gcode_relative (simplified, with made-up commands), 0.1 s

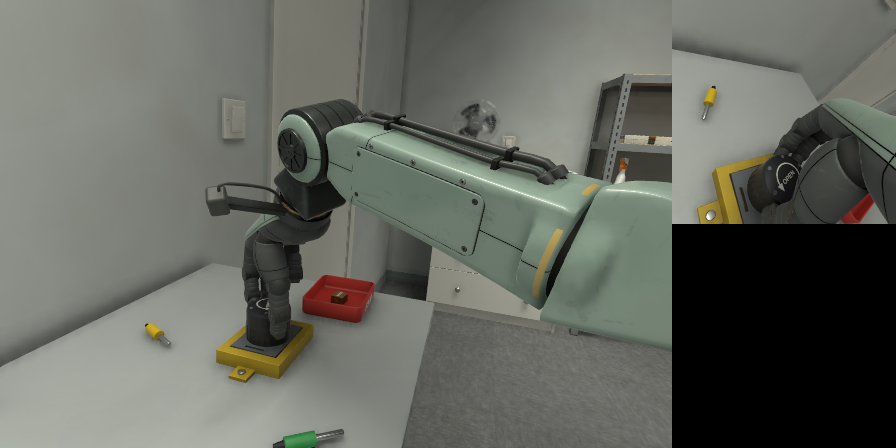R 367 -332 54, 0 0 -100, 39 -92 0, 51, tips 16 19 148, 31 89 150, 8 89 150, -13 51 67. Camera 288 161 296, -1 -97 -23, -100 -1 6

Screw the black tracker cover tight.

G91 G1 X0.0 Y0.0 Z0.0 A0.0 B0.0 C0.0 S51.1
M100 (thumb) 0.0 -1.2 1.0
M100 (index) -1.0 1.2 0.2
M100 (middle) -0.9 1.2 0.1
